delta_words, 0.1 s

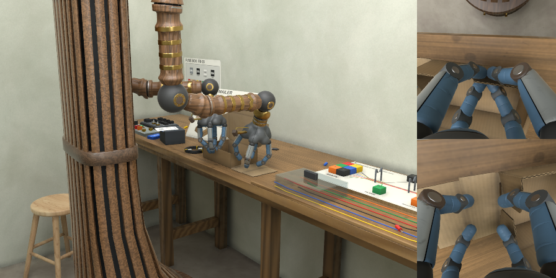R 169 551 1921, -19 94 28, 31 -21 93, 65, tips 0 -42 179, 41 -2 178, 0 42 179, -42 0 179. L 16 538 2041, 5 98 -18, -98 8 16, 3, tips 0 14 177, 14 2 176, 1 -9 178, -9 1 178. Base. Camera 594, 0 23 97, 100 1 0

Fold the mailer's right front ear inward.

R left 19 away 25 ccw 2 tipright 1 open 1i502503501m501501500r499501501 L left 1 down 5 tipaway 0 close 3t496483489i487487493m494537469r536510470 B500500500
